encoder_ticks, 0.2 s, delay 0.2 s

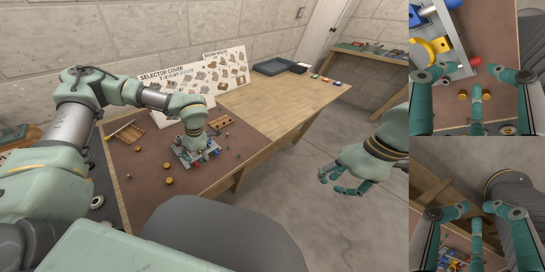R joints 107 64 -97 128 -116 112 55, 376 -300 992, 0 0 -100, -88 47 0, 23, tips 0 -20 147, 16 10 146, -16 9 146. L joints 98 36 -104 122 -118 94 -60, 408 137 913, 1 0 -100, -46 -89 -1, 47, tips 0 27 147, 33 -25 148, -23 -13 147. Torso joints 344. Base. Head 15 46. Camera 104 20 1379, 67 18 -72, 26 -97 0
3262,2780,939,3500,725,3319,2671,23,0,-20,147,16,10,146,-16,9,146,3168,2455,861,3441,706,3117,1367,47,0,27,147,33,-25,148,-23,-13,147,344,0,0,2048,2219,2574

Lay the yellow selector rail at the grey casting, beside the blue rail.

3262,2780,939,3500,725,3319,2671,23,0,-21,147,17,9,146,-16,10,146,3169,2636,887,3399,700,3179,1642,39,0,27,147,23,-14,147,-23,-13,147,344,0,0,2048,2219,2574
